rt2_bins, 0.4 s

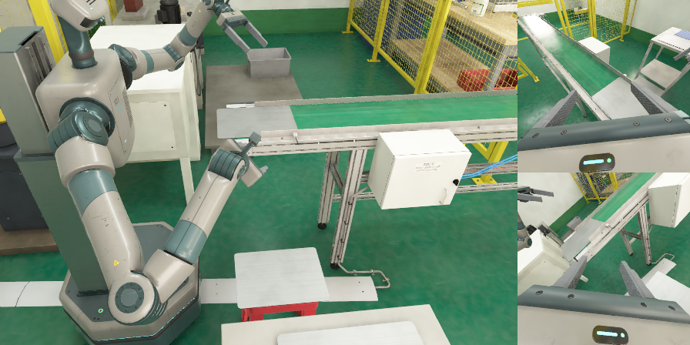R 517 -163 915, 32 80 -50, 60 -58 -55, 80. L 579 408 1052, 61 -56 -55, -60 -79 14, 128. Camera 436 -1068 1569, 8 78 -61, 99 -10 0

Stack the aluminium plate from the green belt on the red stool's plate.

0 98 190 90 156 176 146 128 128 128 128 128 128 128 0
